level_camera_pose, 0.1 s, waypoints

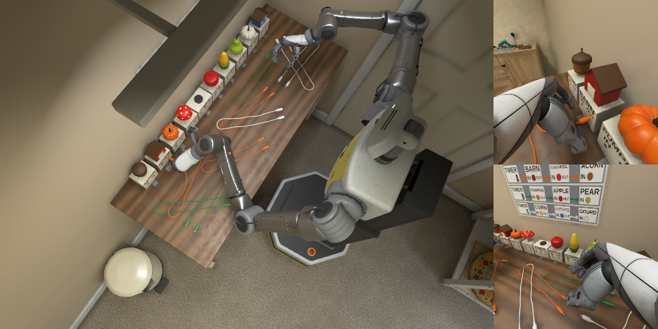R 227 1310 853, -26 84 -48, -88 0 48, 40, tips 14 23 134, 25 79 135, 6 79 135, -11 80 131. L -230 1455 457, -42 85 32, 61 0 79, 24, tips 15 -23 122, 17 -79 123, 7 -47 80, -11 -43 71. Base. Camera 1513, 5 96 29, 100 -6 0
R557828463474584452412500548040t500500500i500500500m500500500r500500500 L442864364458585532561500579024t500500500i500500500m500500500r500500500 B500500500

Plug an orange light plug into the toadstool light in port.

R557828463474584453412500548039m500499500 L447861363467585541578500563024
